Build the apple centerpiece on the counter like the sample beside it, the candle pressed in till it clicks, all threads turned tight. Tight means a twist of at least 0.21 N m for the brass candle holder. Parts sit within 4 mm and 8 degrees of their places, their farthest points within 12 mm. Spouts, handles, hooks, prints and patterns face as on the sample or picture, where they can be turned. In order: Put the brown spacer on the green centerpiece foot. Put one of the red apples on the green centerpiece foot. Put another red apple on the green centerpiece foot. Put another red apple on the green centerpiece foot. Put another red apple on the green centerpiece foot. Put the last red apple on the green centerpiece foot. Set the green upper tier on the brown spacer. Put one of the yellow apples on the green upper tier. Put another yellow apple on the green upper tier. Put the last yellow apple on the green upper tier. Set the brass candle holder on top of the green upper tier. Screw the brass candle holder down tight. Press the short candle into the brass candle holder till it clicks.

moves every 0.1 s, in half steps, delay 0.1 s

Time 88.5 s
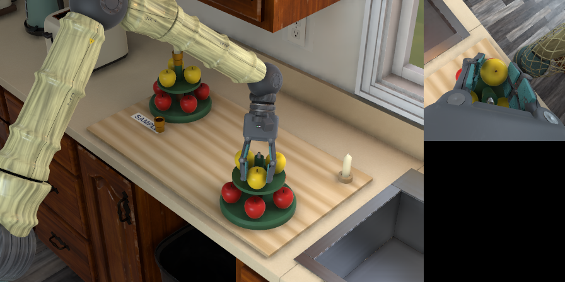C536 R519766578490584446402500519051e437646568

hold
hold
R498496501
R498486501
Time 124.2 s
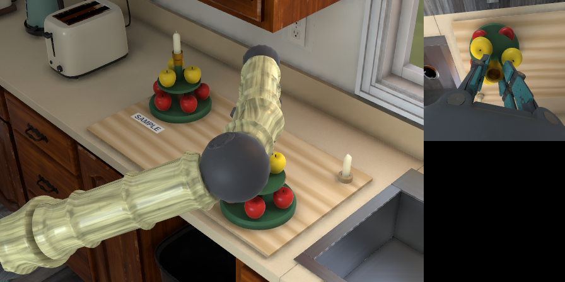C536 R521752588499600500465500594030e502675471

R498500504502586499500
R498502504500604500500e486472508
R498502504500608500500
R500500503500608500500
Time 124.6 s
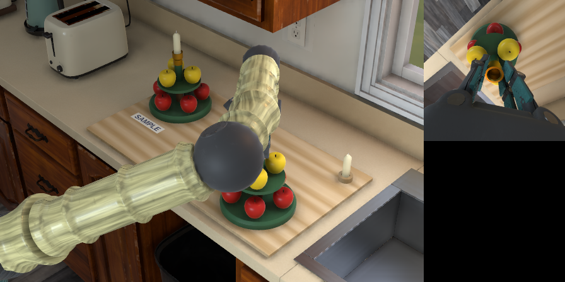C536 R521752588499600500534500594030e499669473

R500500503500608500500e480464514
R500502503500610500500
R500502503500610500500e475458520
R500502503500608500500
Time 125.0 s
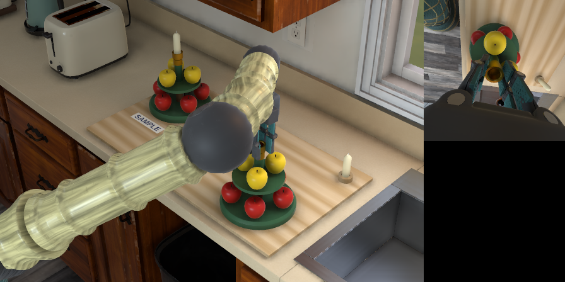C536 R521752588499600501592500540030e494661476

R500502503500608500500e469454525
R500502503500610500500
R500502503500610500500e463450534
R500502503497608500500
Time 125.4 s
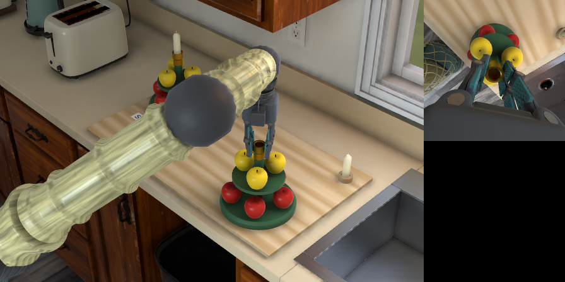C536 R520752588499600501592501461030e487651481

R500502503498608501500e456450541
R498502501499608498500e454452542
R500502500499608498500
R500502500499608498500e446450555
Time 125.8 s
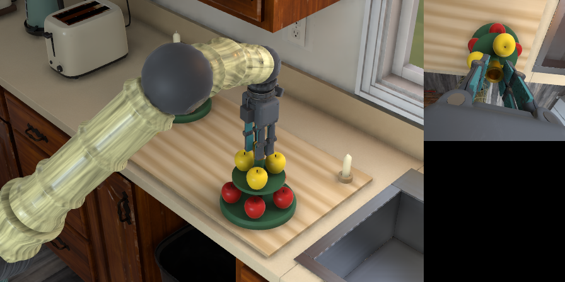C536 R520752588499600501536501407030e477640490

R498500501499608498500
R498500501497608500500e440456564
R498500501497608500500
R500500500497606500500
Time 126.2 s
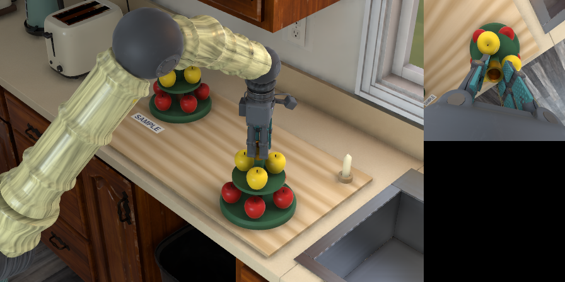C536 R520752588499600501457501410030e464631503

R498500501497606500500e440472572
R498500501497606500500
R500500500500606500500
R500500500500606500500e441486576
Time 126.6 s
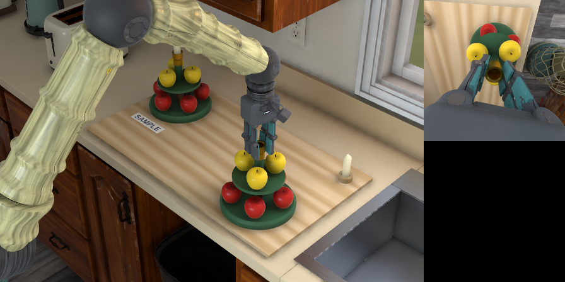C536 R520752589499600501405499469030e451625518

R500500500497604500500
R500500500497604500500e441498579
R498500501499606498500
R500500500499608498500e442508580
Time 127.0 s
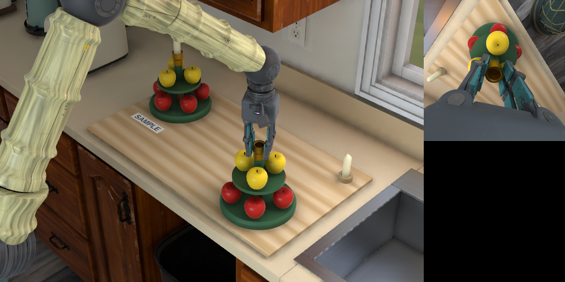C536 R520753589499600501411499546031e439625534

R500500500499600498500
R500500500499564498500
R500500500499524498500
hold
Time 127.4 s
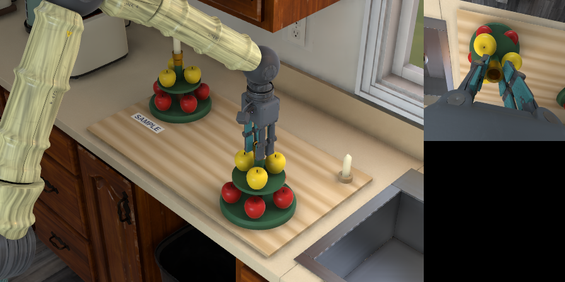C536 R520753589500600500443499582030e431627545

hold
R500500500500490500514e498500504
R500498500500474500500e492502513
R500498500500448500500e494502509
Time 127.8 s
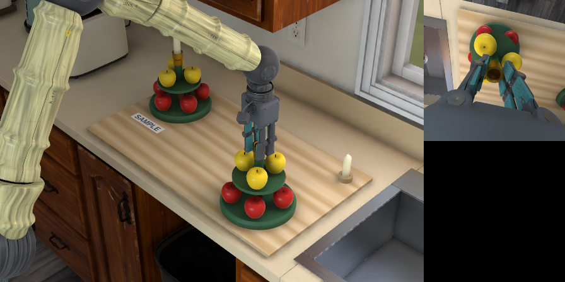C536 R520753589499600501436499577044e430627546

R498498501500424500500
R497500500500414500500
R500500497500412500500
R500500500500412500500
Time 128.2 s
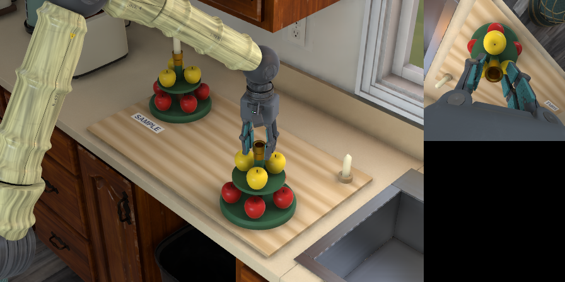C536 R520753588500600501403499525044e436625538

R500498503500418500460e545496439
R498498501500440500460
R499498498500464500460
R500500500500484500500
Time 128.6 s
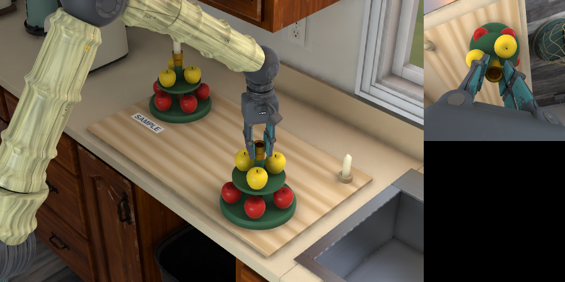C536 R520752589500600501402500479030e443624528

R500500500500502500500
R500500500500544500500e479502529
R500502500500584500500
R498502501499606498500e445508578
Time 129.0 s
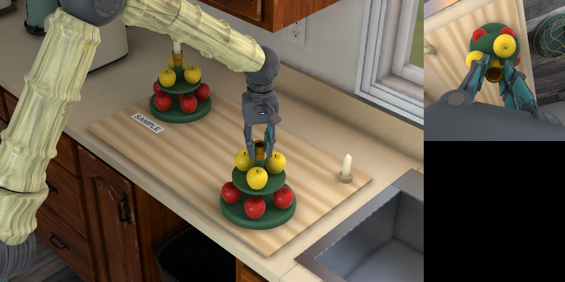C536 R520753589499600501400499507031e439625534

R498500501499610498500
R500500500499608498500
R500500500500600500500
R500500500499564498500
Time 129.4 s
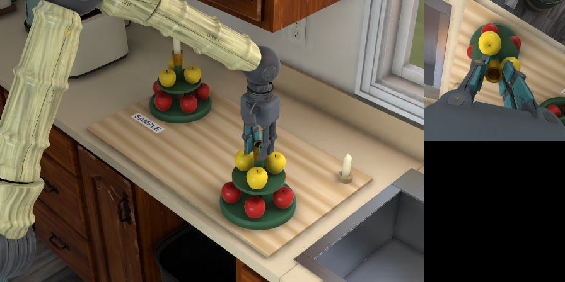C536 R520753589499600501435499576031e428628550

R500500500499524498500
hold
hold
R500498500500490500514e497502502
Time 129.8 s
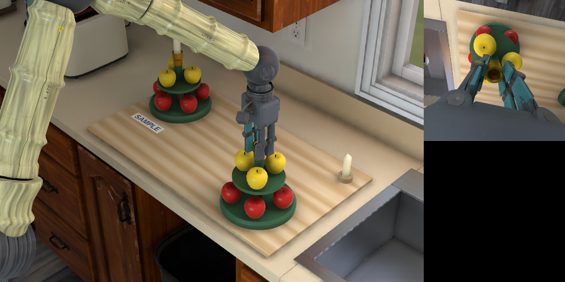C536 R520753589499600500443499582030e426629553

R500498500500476500500e496502505
R500498500500452500500
R497500500500432500500
R499500498500422500500
